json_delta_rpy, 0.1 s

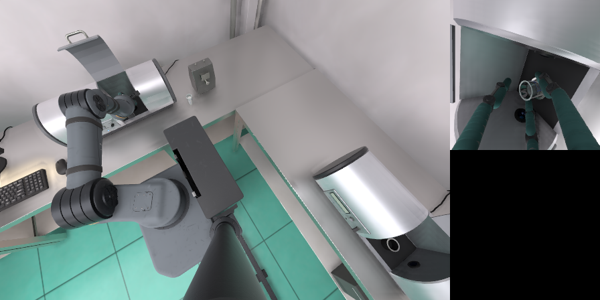R 101 -715 169, 1 -78 -63, -86 31 -40, 64. Base. Head -120 69. Camera -88 120 960, -18 -31 -93, -86 51 0

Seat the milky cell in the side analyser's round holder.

{"arm": {"position": {"x": -0.3, "y": 8.3, "z": 8.3}}}
